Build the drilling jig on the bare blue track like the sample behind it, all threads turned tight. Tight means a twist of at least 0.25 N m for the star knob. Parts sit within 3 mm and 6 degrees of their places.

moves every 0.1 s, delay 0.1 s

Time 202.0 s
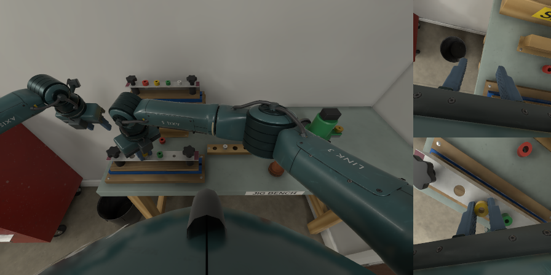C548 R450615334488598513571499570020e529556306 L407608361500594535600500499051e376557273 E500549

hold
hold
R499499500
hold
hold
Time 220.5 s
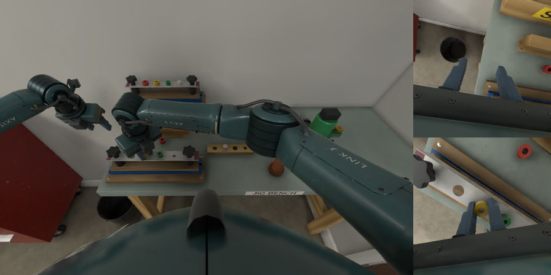C548 R450615334486598514571500571020e530556306 L407609361500594535600500499051e376557273 E500549

R501504499500500499500
R501504499500497499500
R500504498500497499500
R500504498500499499500
R500504498500502499500
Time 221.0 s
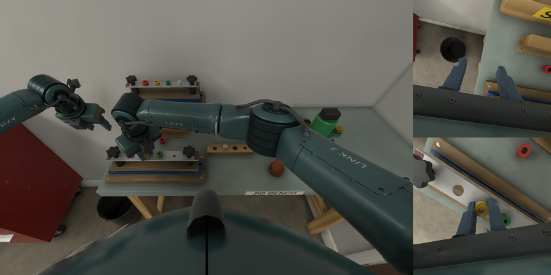C548 R450615334487598514571499571020e530556306 L407609361500594535600500499051e376557273 E500549

R499504498499503500500
hold
R498504498500498500500
R497504498500496500500
R497503498500498500500
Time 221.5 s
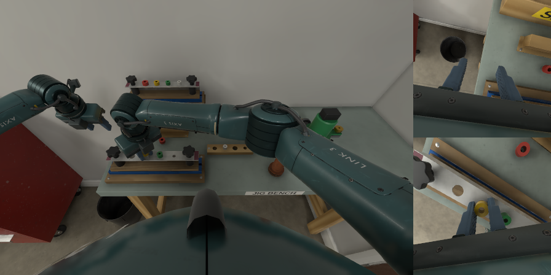C548 R450615334487598515572499570020e530556306 L407609361500594535600500499051e376557273 E500549

R498504499499502500500
R499503500500504500500
R500503501
R500504501500499500500
hold
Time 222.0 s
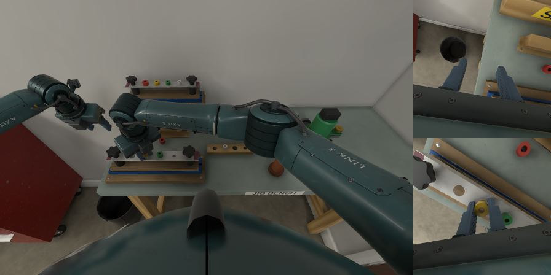C548 R450615334487598515573499569020e529556306 L407608361500594535600500499051e376557273 E500549

hold
R500499501
hold
hold
hold
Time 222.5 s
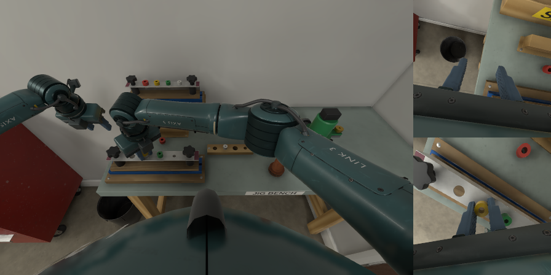C548 R450614334487598514572499570020e529556306 L407609361500594535600500499051e376557273 E500549

R500499500500499500500
R500498499
R500497499
R500500499
R500503500
R500506500
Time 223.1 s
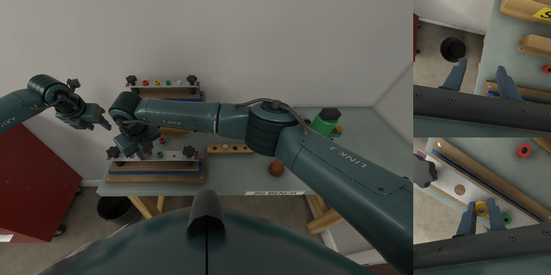C548 R450614334487598514571499570020e530556306 L407609361500594535600500499051e376557273 E500549

R500505500
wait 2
R500505499
R500507499
R500510500
R500512500
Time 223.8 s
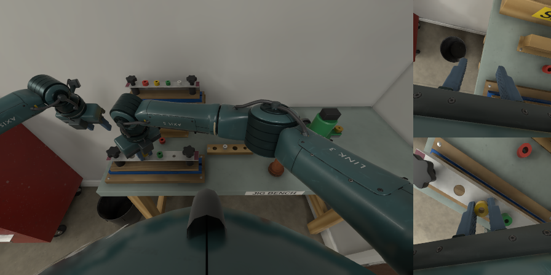C548 R450615334487598514571499570020e529556306 L407608361500594535600500499051e376557273 E500549

R500515500
R500517500
R499501501
R500501500
hold
hold
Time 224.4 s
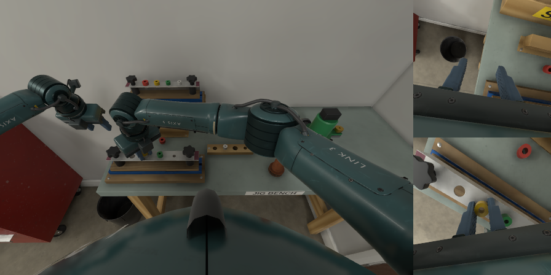C548 R450614334487598514571499570020e530556306 L407609360500594535600500499051e377557272 E500549

hold
hold
R500500499
R500499499
R500498500
hold
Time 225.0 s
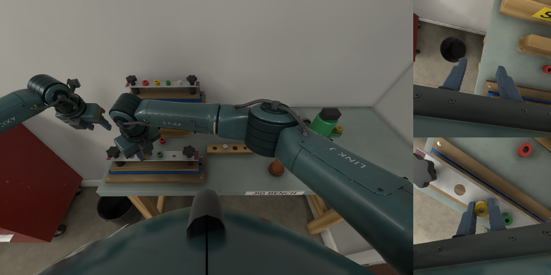C548 R450615333487598514571499570020e530556306 L407609361500594535600500499051e376557273 E500549

hold
R500500500
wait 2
R500496500
R500493500
hold
R500498500
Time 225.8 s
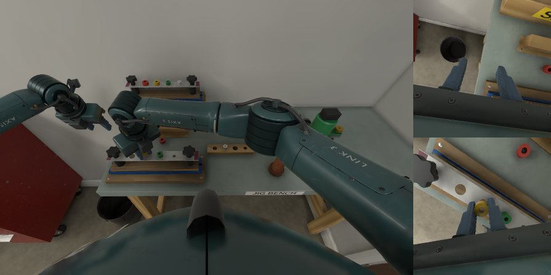C548 R450613334487598514571499570020e530555306 L407609361500594535600500499051e376557273 E500549

hold
hold
R506495513500499500500
R514490526
R527488531500499500500
R538489529500498500500
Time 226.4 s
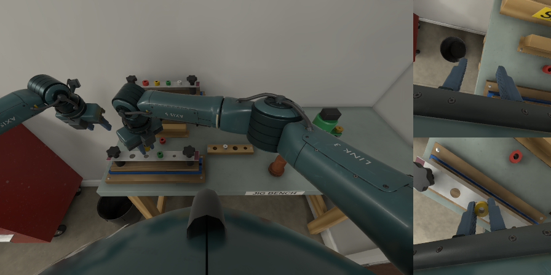C548 R453610339487598514570499571020e531553307 L407609361500594535600500499051e376557273 E500549

R547491524500498500500
R551494516
R553497509500499500500
R554499506
R555502503499499499500
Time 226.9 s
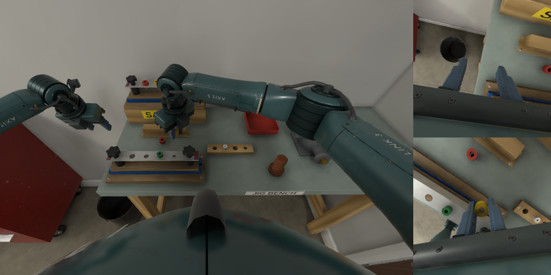C548 R477606349486598514569499573020e554552312 L407609361500594535600500499051e376557273 E500549

R554504500499498499500
R553509496
R550516492499499500500
R540526485499498500500
R528535478
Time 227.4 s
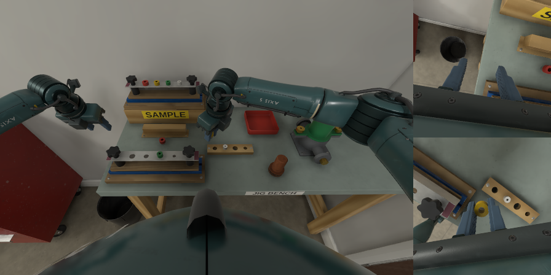C548 R506610348487598513567499574020e581554308 L407609361500594535600500499051e376557273 E500549

R516542475500498499500
R508543476
R504538483
R502529492
R500515498
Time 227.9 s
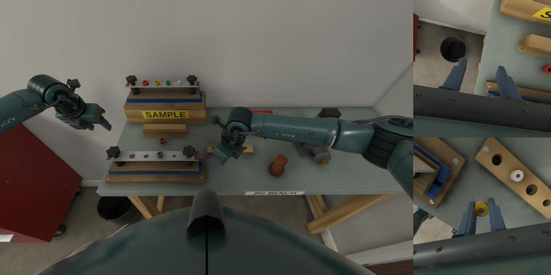C548 R514630337487598512565499576020e590563301 L407609361500594535600500499051e376557273 E500549

R500505499
R500500500
hold
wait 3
R500499501
hold
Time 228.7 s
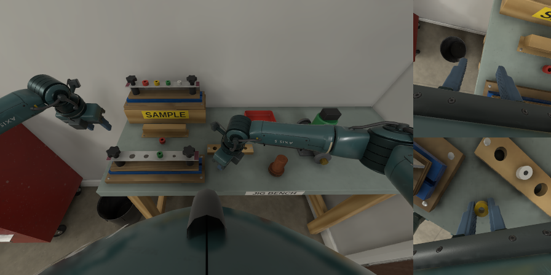C548 R514634337487598512565499576020e589565300 L407609361500594535600500499051e376557273 E500549

hold
hold
R500501499
R500503499
R500505499
R500506500
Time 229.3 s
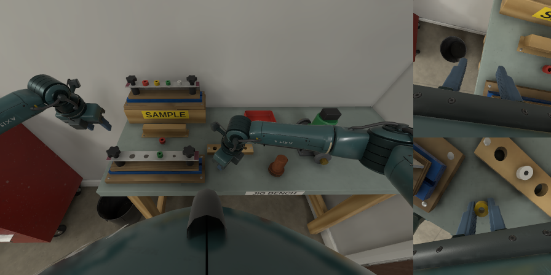C548 R514635337487598512565499576020e589565300 L407609361500594535600500499051e376557273 E500549

R500506500
R500506499500500501500
R500500500500500500500
hold
hold
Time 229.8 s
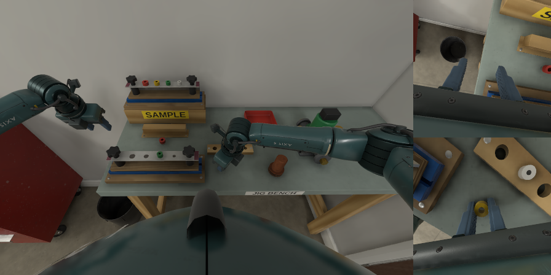C548 R514636337487598512565499576020e589566300 L407609361500594535600500499051e376557273 E500549

hold
hold
hold
R500500500500500500516
hold
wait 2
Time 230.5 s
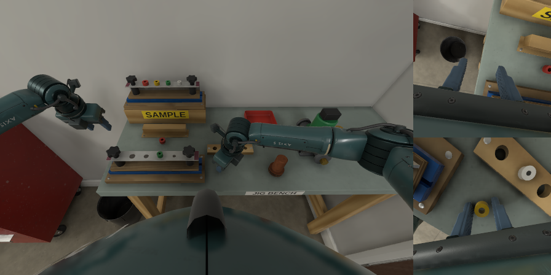C548 R514636337487598512565499576036e589566300 L407609361500594535600500499051e376557273 E500549

hold
R501495499
R502487498
R503480498
R503477498
R503478498
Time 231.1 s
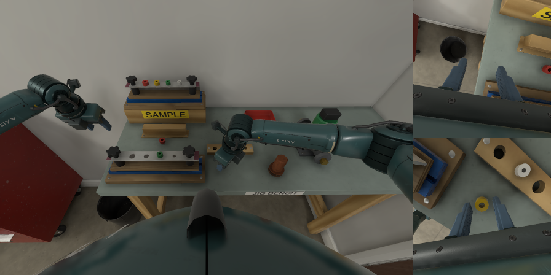C548 R515632336487598512565499576036e591564300 L407609361500594535600500499051e376557273 E500549

R502483498
R502490498
R500496499
hold
hold
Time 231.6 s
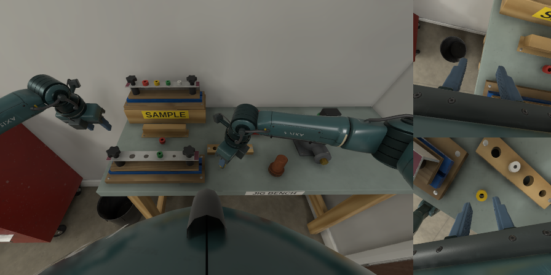C548 R516624335487598512565499576036e593561300 L407609361500594535600500499051e376557273 E500549

R501497499502502502504 L516501500
R502493498503503505511 L533501500
R503489497505504506500 L548503500
R504488496506505506504 L554506500
R503491497505504505500 L557509500
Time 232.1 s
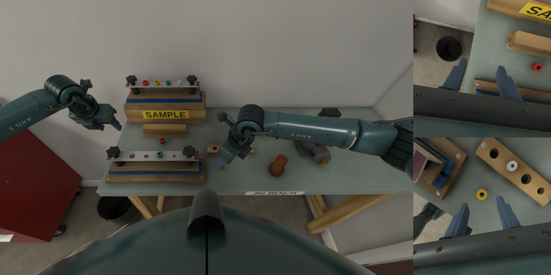C548 R517621334482597517568500574047e597560298 L419609360500594535600500500051e380559277 E500549

R502494498503503504500 L556510500
L555513500
L553515500
L543514500
L531511500
